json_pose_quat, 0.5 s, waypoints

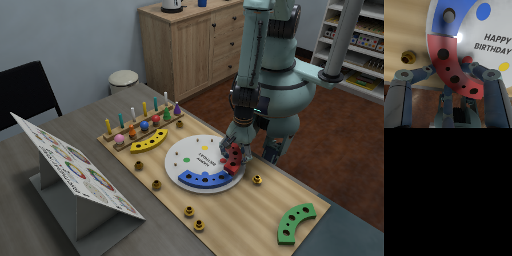R 341 130 60, 0 0 -100, -35 -94 0, 50, tips 0 -32 146, 32 18 146, -26 15 146. Base. Camera 934 518 744, -54 -56 -63, -72 69 0
{"arm": {"position": [0.341, 0.130, 0.060], "rotation": [0.002, -0.984, 0.180, 0.002], "gripper": 0.050, "thumb": [0.000, -0.032, 0.146], "index": [0.032, 0.018, 0.146], "middle": [-0.026, 0.015, 0.146]}, "base": [0.000, 0.000, 0.000]}

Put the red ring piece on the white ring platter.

{"arm": {"position": [0.341, 0.133, 0.059], "rotation": [-0.011, -0.981, 0.195, -0.002], "gripper": 0.035, "thumb": [0.000, -0.026, 0.144], "index": [0.020, 0.009, 0.142], "middle": [-0.019, 0.016, 0.144]}}
